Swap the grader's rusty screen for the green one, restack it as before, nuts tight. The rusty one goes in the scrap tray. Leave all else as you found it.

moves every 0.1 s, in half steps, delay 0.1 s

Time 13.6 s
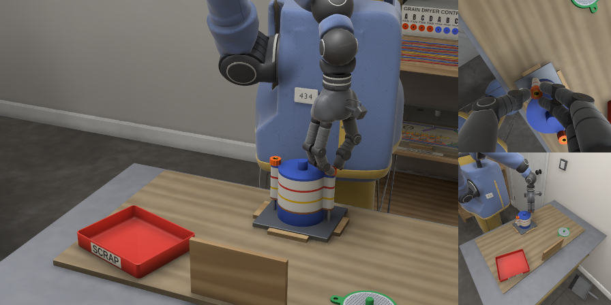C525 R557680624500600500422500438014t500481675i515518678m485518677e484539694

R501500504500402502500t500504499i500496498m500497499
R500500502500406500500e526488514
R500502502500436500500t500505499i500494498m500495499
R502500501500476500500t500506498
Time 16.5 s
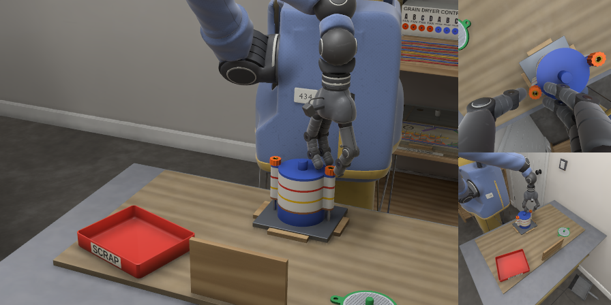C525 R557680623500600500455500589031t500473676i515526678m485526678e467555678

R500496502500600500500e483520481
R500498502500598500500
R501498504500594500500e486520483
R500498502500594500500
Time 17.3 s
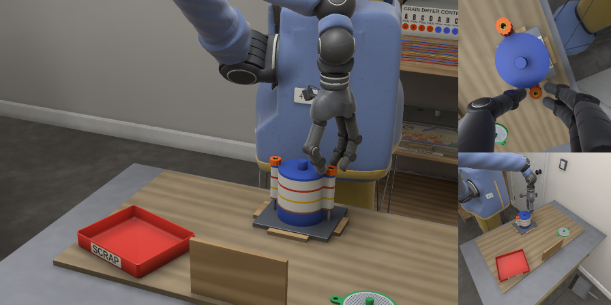C525 R556680623500600500589500546031t500473676i515526678m485526678e461563671

R503498505498588500500
R503498503500590500500e488518486
R502498501500592500500
R503498503500594500500e490520486
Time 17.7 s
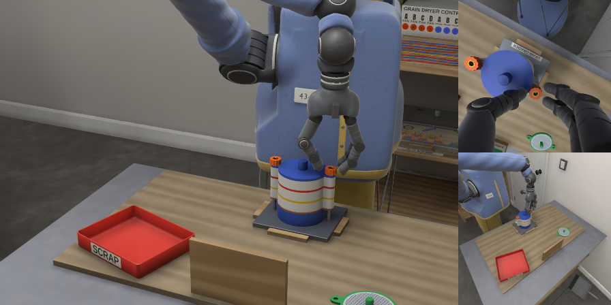C525 R556680624500600500598500479031t500473676i515526678m485526678e459566669

R503500503500592500500
R503498503500594500500e488520486
R503498503500594498500
R503500503500574500500
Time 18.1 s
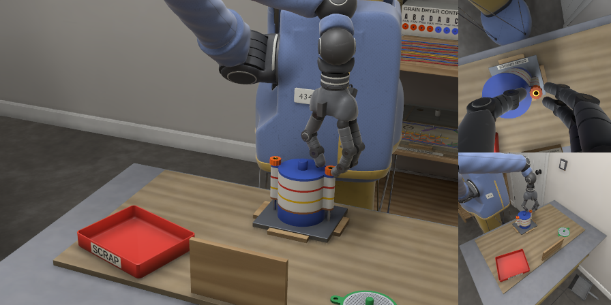C525 R556680624500600500560500420031t500473676i515526678m485526678e457570666

R502502501500544500500e498510492
R504502501498522500500
hold
hold
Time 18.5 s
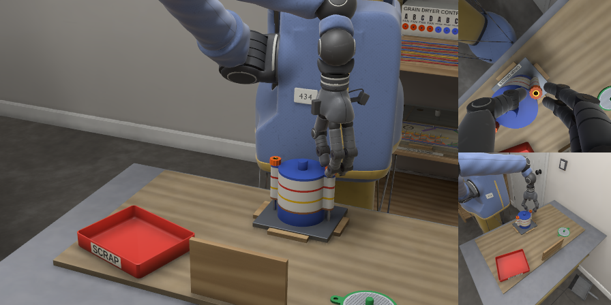C525 R557681624500600500533500406031t500473676i515526678m485526678e457571665

Ri500499500m500499500
Rt500504501i500495500m500494500
R503498503502498500500
R503498503502496500500t500504500i500495500m500494500
R502498501500494500500t500506500i500495500m500494500
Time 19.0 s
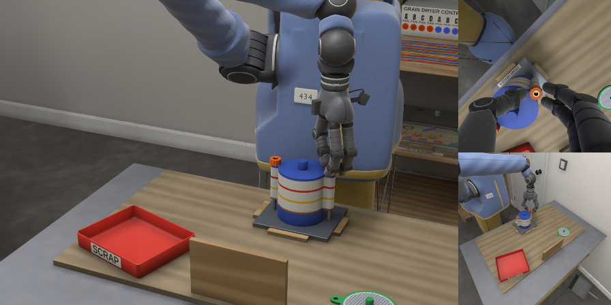C525 R557681624500600501534501406023t500476677i515522678m485522678e457571665

R502498501498490500500t500506500i500495500m500494500
R502498501500482500500t500505500i500495500m500499500
R502498501500462502500t500500499i500498499
R502498501500442502500t500506497i500495498m500494497e504490507
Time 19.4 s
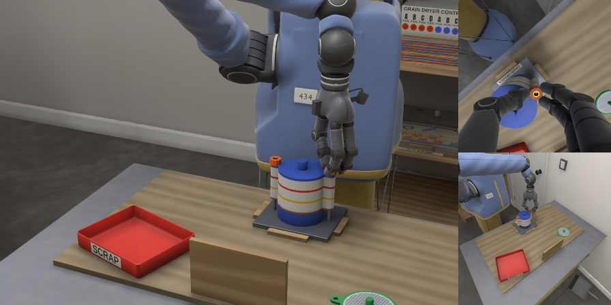C525 R557681624500600500545500411017t500480677i515519679m485519679e458571665

R502498500500426500500t500512495i500492497m500489496
R502498500500412500500t500516494i500489496m500486495e503486512
R502498500500408500500
R502498501500406500500e507482513
